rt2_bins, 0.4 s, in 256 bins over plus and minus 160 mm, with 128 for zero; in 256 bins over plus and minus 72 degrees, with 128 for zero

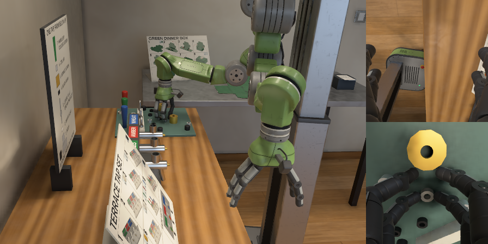R 429 -231 25, 0 0 -100, 39 92 0, 21, tips 18 -18 147, 18 19 147, -18 17 147, -18 -17 147. L 115 596 188, 0 0 -100, 99 13 0, 126, tips 18 74 147, 18 -74 147, -18 -74 147, -18 74 147. Base. Camera 278 1280 648, 4 -92 -39, -100 -6 4

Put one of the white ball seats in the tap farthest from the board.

0 128 128 128 128 128 128 248 128 134 127 128 123 127 128 129 128 128 127 128 128 128 128 128 128 128 0 128 128 128 128 128 128 128 128 128 128 128 128 128 128 128
